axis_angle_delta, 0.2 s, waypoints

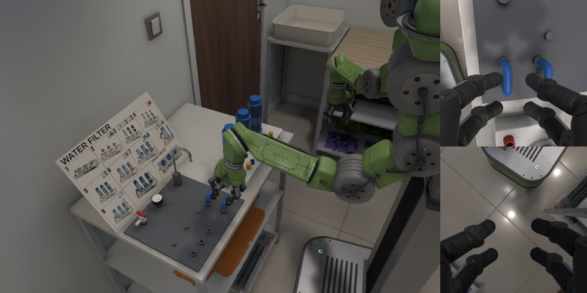R 188 -425 -4, -15 21 -96, 83 56 0, 38, tips 18 -27 147, 18 27 146, -18 27 147, -18 -27 147. L 496 180 91, 22 -4 -97, 96 -17 22, 24, tips 18 20 147, 18 -20 147, -18 -20 147, -18 20 147. Base. Camera 225 837 912, 29 -69 -66, -94 -34 -5

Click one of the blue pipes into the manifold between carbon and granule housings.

right position: 0.0 0.0 0.0; rotation: -0.01 -0.99 -0.10 0.1; gripper: 3.8; index: 0.0 0.0 0.0; middle: 0.0 0.0 0.0; ring: 0.0 0.0 0.0
left position: 0.0 -0.1 -1.2; rotation: 0.64 -0.28 0.71 0.7; gripper: 2.4; thumb: 0.0 0.0 0.0; index: 0.0 0.0 0.0; middle: 0.0 0.1 0.0; ring: 0.0 0.0 0.0
base: 0.0 0.0 0.0
